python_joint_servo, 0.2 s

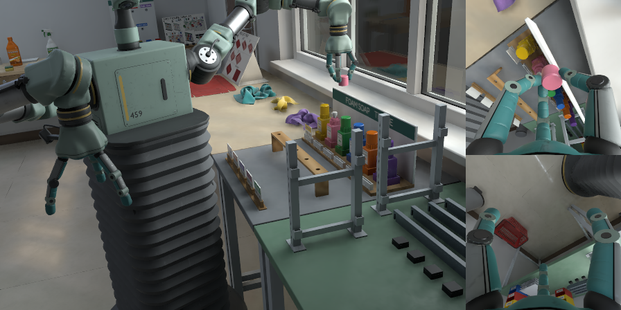R joints 99 55 -80 112 -126 131 101, 437 -284 239, 0 0 -100, 0 100 0, 142, tips 0 -82 147, 71 41 147, -71 41 147. L joints 37 126 -61 88 -86 89 8, 148 705 235, 1 0 -100, 35 94 1, 21, tips 0 36 147, 7 -5 147, -8 -6 147. Torso joints 330. Base. Camera 1283 -484 620, -79 50 -37, 56 82 -9
right.servo_j([1.721, 0.961, -1.391, 1.954, -2.207, 2.290, 1.762])
right.gripper.move(0.142)
right.move_thumb(0.000, -0.082, 0.147)
right.move_index(0.071, 0.041, 0.147)
right.move_middle(-0.071, 0.041, 0.147)
left.servo_j([0.648, 2.207, -1.065, 1.528, -1.500, 1.555, 0.146])
left.gripper.move(0.021)
left.move_thumb(0.000, 0.036, 0.147)
left.move_index(0.007, -0.005, 0.147)
left.move_middle(-0.008, -0.006, 0.147)
torso.move(0.330)
base.move(0.000, 0.000, 0.000)

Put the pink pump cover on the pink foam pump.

right.servo_j([1.720, 0.962, -1.390, 1.955, -2.207, 2.289, 1.763])
left.servo_j([0.680, 2.213, -1.063, 1.678, -1.522, 1.485, 0.833])
left.gripper.move(0.006)
left.move_thumb(0.000, 0.018, 0.140)
left.move_index(0.004, 0.005, 0.143)
left.move_middle(-0.004, 0.007, 0.141)
